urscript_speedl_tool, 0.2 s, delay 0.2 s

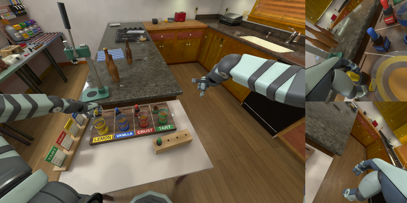R 259 390 458, 0 100 0, 22 0 98, 46, tips 12 10 104, 20 68 106, 6 68 106, -9 34 55. L -344 553 429, 0 100 -1, -24 -1 -97, 37, tips 13 -15 104, 20 -64 105, 5 -64 105, -8 -34 55. Base. Camera 641, 0 71 70, 100 0 0

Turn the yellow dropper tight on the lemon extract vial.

speedl(in_tool([0.000, 0.000, 0.000, 0.00, 0.00, 0.00]), a=5) # right
rq_move(110) # right
set_thumb([0.000, 0.000, 0.000]) # right
set_index([0.000, 0.000, 0.000]) # right
set_middle([0.000, 0.000, 0.000]) # right
set_ring([0.000, 0.000, 0.000]) # right
speedl(in_tool([0.002, -0.003, 0.001, 0.02, 0.03, -1.84]), a=5) # left
rq_move(138) # left
set_thumb([0.000, 0.000, 0.000]) # left
set_index([0.000, 0.000, 0.000]) # left
set_middle([0.000, 0.000, 0.000]) # left
set_ring([0.000, 0.000, 0.000]) # left
set_base([0.000, 0.000, 0.00])
